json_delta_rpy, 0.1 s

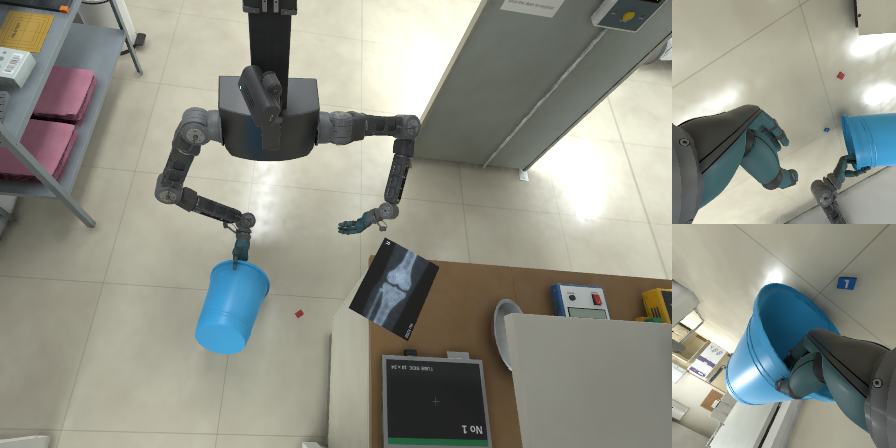R 394 -161 247, 89 -13 44, 43 -6 -90, 0, tips 15 41 124, 22 53 125, 4 55 125, -12 55 120. L 254 303 325, -2 -100 -9, -4 -8 100, 39, tips 15 -19 124, 21 -73 126, 4 -73 125, -12 -74 122. Base. Camera 940 -32 1910, -40 18 -90, 10 98 15

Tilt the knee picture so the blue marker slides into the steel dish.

{"right": {"position": {"x": 7.9, "y": -0.7, "z": 9.0}, "rotation": {"roll": 0.3, "pitch": 3.4, "yaw": -0.1}}}
